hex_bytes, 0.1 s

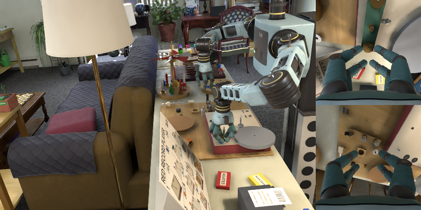R 197 589 1490, 0 100 0, 33 0 -94, 45, tips 18 -30 131, 19 31 131, -19 30 131, -19 -31 131. L 213 676 1079, 0 100 0, 99 0 15, 24, tips 19 20 130, 19 -21 130, -19 -10 127, -19 10 127. Base. Camera 772, -4 42 91, 100 10 0

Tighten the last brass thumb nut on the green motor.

8008008008008008009998008008008008008008008008008008008008058248047FF8025FEC5C8008008008007EF8078007EA808800816808800800800
